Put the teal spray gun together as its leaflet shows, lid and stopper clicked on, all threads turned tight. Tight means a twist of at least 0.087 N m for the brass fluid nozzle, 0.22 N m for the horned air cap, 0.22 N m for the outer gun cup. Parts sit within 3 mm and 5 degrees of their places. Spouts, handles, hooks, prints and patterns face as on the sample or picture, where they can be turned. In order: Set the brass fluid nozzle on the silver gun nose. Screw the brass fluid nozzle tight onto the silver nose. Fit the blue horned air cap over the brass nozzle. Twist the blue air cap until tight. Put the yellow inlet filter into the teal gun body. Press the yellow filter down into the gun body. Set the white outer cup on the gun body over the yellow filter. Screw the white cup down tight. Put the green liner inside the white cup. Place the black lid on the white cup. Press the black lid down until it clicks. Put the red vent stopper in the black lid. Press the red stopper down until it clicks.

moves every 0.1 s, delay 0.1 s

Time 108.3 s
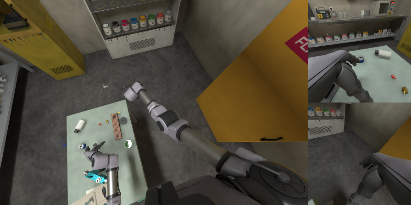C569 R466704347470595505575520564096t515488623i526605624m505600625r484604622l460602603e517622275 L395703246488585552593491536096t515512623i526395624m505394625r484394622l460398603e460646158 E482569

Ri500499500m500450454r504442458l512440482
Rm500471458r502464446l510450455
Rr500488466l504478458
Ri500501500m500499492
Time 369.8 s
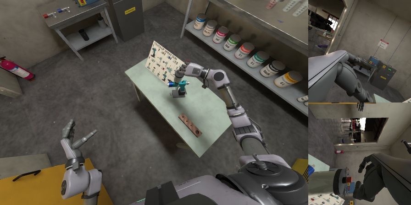C569 R545641363463563568408463485012t516527608i523566609m505543574r489540566l473538559e607628261 L413626264525536590592522466096t515512623i526395624m505394625r484394622l460398603e436631135 E482569

R500492506467501499500
R500493506467500499500
R500493506468500499500
R500494506470500499500
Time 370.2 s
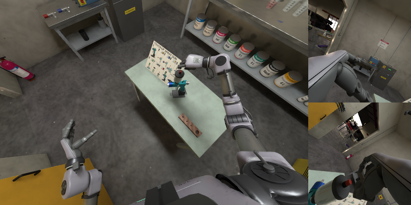C569 R545638364464589530408461505012t516527608i523566609m505543574r489540566l473538560e595623277 L413626264525536590592522466096t515512623i526395624m505394625r484394622l460398603e437631135 E482569

R500495504476500499500
R500497503484500499500
R500499502492500499500
hold
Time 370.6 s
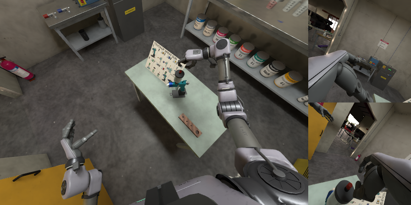C569 R545637365465594500407466517012t516527608i523566609m505543574r489540566l473538560e588618286 L413626264525536590592522466096t515512623i526395624m505394625r484394622l460398603e437631135 E482569

hold
hold
Rt503502501i500503502m500500501
Rt523514503i501517509m500499515r500499507l500499501
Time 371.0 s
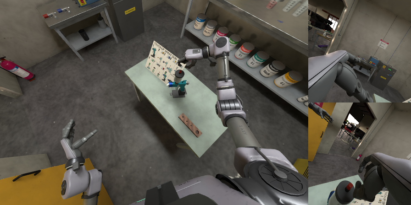C569 R545637365466594500407466517012t516527608i523567610m505543574r489540566l473538560e588618286 L413626264525536590592522466096t515512623i526395624m505394625r484394622l460398603e436631135 E482569

Rt542532496i505551505m500529545r500508533l500499514
Rt544549482i506562493m500581544r497550553l496523540
Rt522557468i506554479m500601513r492594531l487567536
Rt498546470m500575485r491594495l483582508
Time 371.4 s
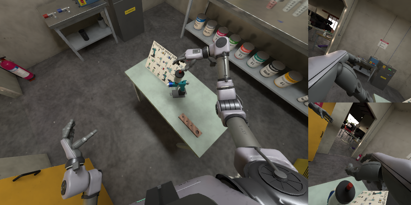C569 R545637365466594500407466517034t569585587i530637604m505632619r483611620l465581605e588618286 L413626264525536590592522466096t515512623i526395624m505394625r484394622l460398603e436631135 E482569

Rt489527482i501511489l487559485
Rt494507496i500500501m500507495
Rt497493506i497478519m500478513r501495504l499504496
Rt492479511i494445531m500431515r505452521l505480513
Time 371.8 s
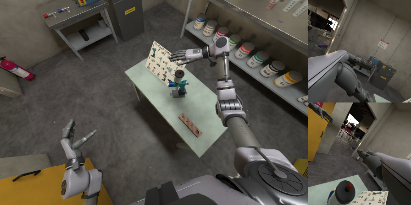C569 R545637365466594500407466517025t560599579i529637604m505642612r480642601l456620587e588618286 L413626264525536590592522466096t515512623i526395624m505394625r484394622l460398603e436631135 E482569

Rt482466510i492423524m500404481r508410502l513438512
Rt471456501i493431506m500426454r507412463l516424484
Rt472464495m500467455r504449451l511445461
Rt480477493m500494479l504479463
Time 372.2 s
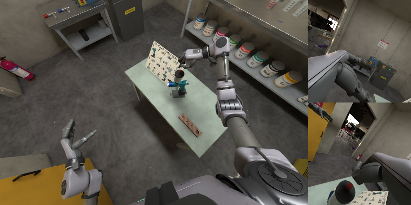C569 R545637365466594500407466517000t533555587i521549625m505544581r489541580l473541578e588618286 L413626264525536590592522466096t515512623i526395624m505394625r484394622l460398603e436631135 E482569

Rt489489496i500498499m500499493
Ri501506502r500500494l500499493
R500502500t492497495i501510504
R500506500t492497496i501512505r500501496
